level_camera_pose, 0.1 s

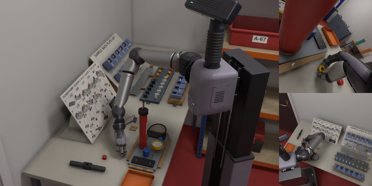R -79 1112 1225, 0 100 0, 11 0 -99, 17, tips 13 23 104, 20 53 105, 5 53 106, -8 34 53. Base. Camera 1126, 0 53 85, 100 0 0
R480778556500600500511500401017t500500500i500500500m500500500r500500500 B500500500

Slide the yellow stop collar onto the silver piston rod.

R480775556500600500511500401003t501508498i500496499m500497499r500500498
